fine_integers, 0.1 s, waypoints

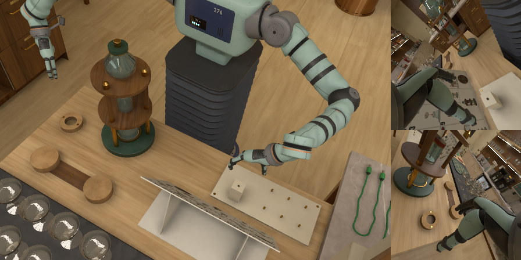R 433 -428 232, 0 0 -100, 68 74 0, 77, tips 12 -6 104, 17 84 106, 3 84 105. L 420 357 233, 0 1 -100, -30 95 0, 81, tips 12 10 103, 18 -89 104, 4 -90 105. Base. Camera 1005 438 1115, -56 -26 -79, -51 85 8
43326,-42831,23248,-11378,-29280,-39,7710,1240,-560,10447,1734,8383,10551,288,8436,10534,42035,35721,23291,-4792,30998,74,8060,1233,1042,10286,1776,-8889,10431,364,-8973,10535,0,0,0

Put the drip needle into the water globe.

done
